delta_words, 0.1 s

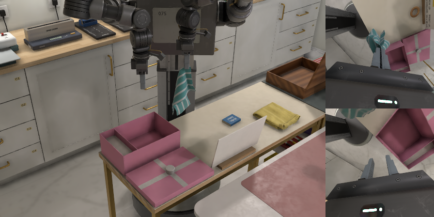R -92 806 1470, 0 100 0, 5 0 -100, 34. L 95 740 1506, 0 100 0, -2 0 -100, 2. Base. Camera 1053, 0 54 84, 100 1 0

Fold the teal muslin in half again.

R left 5 up 4 near 1 ccw 1 L left 17 up 3 away 6 ccw 1 open 3 B500500500
